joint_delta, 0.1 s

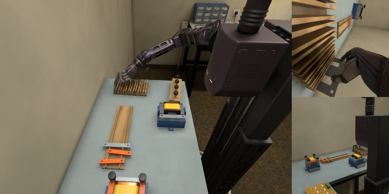R joints 26 67 -49 91 -49 20 41, 526 -291 76, 82 -4 -57, 4 100 0, 30, tips 13 9 104, 13 69 105, 6 36 62, -8 34 55, -18 33 50. Torso joints 747. Base. Camera 341 542 662, 4 -75 -66, -100 -5 1

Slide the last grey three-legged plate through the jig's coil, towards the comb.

R517467499453495522489501t500500500i500500500m500500500r500500500l500500500 B500500500
